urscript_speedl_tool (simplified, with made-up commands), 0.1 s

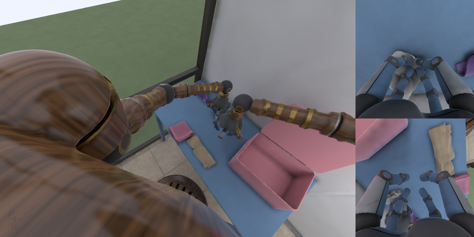R 285 724 354, 0 100 0, -82 0 57, 44, tips 0 -32 179, 32 0 179, 0 31 179, -32 0 178. L 334 872 598, 8 100 -4, -91 9 40, 14, tips 0 17 179, 20 1 179, 0 -16 179, -18 1 180. Base. Head 35 58. Camera 1684, 0 85 53, 100 0 0

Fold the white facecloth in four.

right: speedl(in_tool([0.000, 0.000, 0.000, 0.00, 0.00, 0.00]), a=5)
right: rq_move(198)
right: set_thumb([0.000, 0.000, 0.000])
right: set_index([0.000, 0.000, 0.000])
right: set_middle([0.000, 0.000, 0.000])
right: set_ring([0.000, 0.000, 0.000])
left: speedl(in_tool([0.003, -0.011, 0.000, 0.00, 0.00, 0.00]), a=5)
left: rq_move(255)
left: set_thumb([0.000, -0.010, 0.001])
left: set_index([-0.015, 0.004, -0.003])
left: set_middle([-0.003, 0.011, 0.000])
left: set_ring([0.015, 0.002, -0.003])
set_base([0.000, 0.000, 0.00])
set_head([0.00, 0.00])
